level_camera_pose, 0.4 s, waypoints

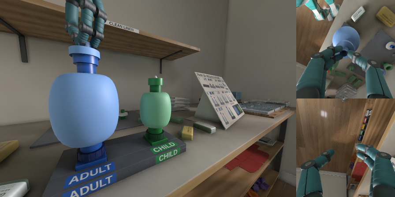R 413 56 148, 0 100 0, -67 0 75, 56, tips 0 -37 146, 12 36 147, -12 36 147. L -131 -94 213, 5 100 -3, -86 6 51, 10, tips 0 13 144, 12 -15 146, -12 -14 146. Base. Camera 183, 0 11 99, 100 0 0
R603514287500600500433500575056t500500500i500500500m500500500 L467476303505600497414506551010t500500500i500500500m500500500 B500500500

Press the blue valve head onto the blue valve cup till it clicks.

L467479303505600497414506551000t500469481i500528485m500527487
